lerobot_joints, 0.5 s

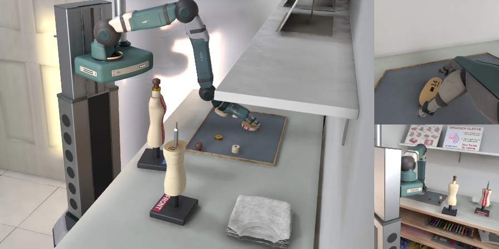R joints -36 66 104 -45 58, 537 394 40, 9 70 -71, 99 -12 1, 69, tips 15 -10 123, 15 103 125, 6 43 74. Torso joints 730. Base. Camera 1542 -1178 861, -60 68 -42, 74 67 3
{"j1.pos": -36.1, "j2.pos": 65.8, "j3.pos": 103.5, "j4.pos": -44.9, "j5.pos": 58.2, "grip.pos": 71, "thumb_x.pos": 15.4, "thumb_y.pos": -10.3, "thumb_z.pos": 123.4, "index_x.pos": 15.3, "index_y.pos": 103.3, "index_z.pos": 124.5, "middle_x.pos": 6.3, "middle_y.pos": 43.2, "middle_z.pos": 73.9, "t1.pos": 729.9, "forward.pos": 0.0, "left.pos": 0.0, "turn_left.pos": 0.0}

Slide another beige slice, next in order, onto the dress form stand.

{"j1.pos": -36.4, "j2.pos": 68.8, "j3.pos": 99.9, "j4.pos": -43.7, "j5.pos": 58.7, "grip.pos": 71, "thumb_x.pos": 15.1, "thumb_y.pos": -10.1, "thumb_z.pos": 123.8, "index_x.pos": 15.3, "index_y.pos": 104.4, "index_z.pos": 124.4, "middle_x.pos": 6.3, "middle_y.pos": 43.2, "middle_z.pos": 74.0, "t1.pos": 729.9, "forward.pos": 0.0, "left.pos": 0.0, "turn_left.pos": 0.0}
